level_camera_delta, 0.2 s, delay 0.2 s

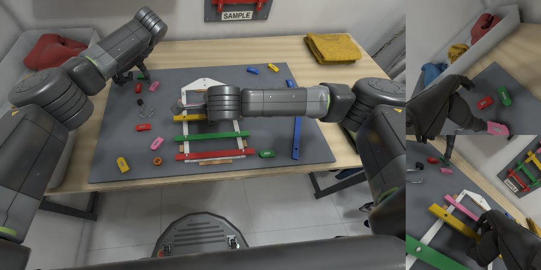R 28 485 361, 3 100 2, -8 -2 100, 6, tips 17 32 106, 18 61 108, 6 45 63, -10 43 56, -22 42 51. L -244 461 507, 0 100 -1, 100 0 6, 83, tips 15 3 125, 24 -93 125, 6 -96 125, -10 -40 66, -21 -39 60. Base. Head -5 54. Camera 521, 1 86 52, 100 -1 0

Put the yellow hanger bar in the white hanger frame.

R500508500501500498494t501506497i501493497m500500500r500500500l500500500 L500500500500500500465t500481500i500519500m500520500r500500500l500500500 B500500500 E500500
